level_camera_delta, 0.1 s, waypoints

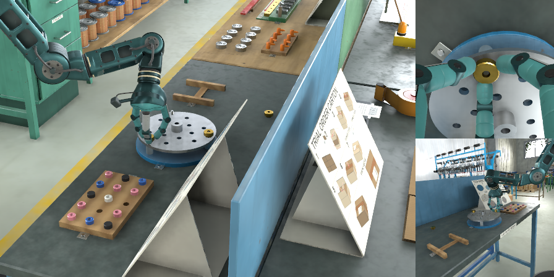R -146 872 1510, 0 100 0, 10 0 99, 24, tips 0 -20 152, 20 11 153, -16 9 152. Base. Camera 940, 1 50 86, 100 -1 0

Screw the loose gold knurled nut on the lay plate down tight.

R498501501500500500508t500495499i503501499m495503499 B500500501
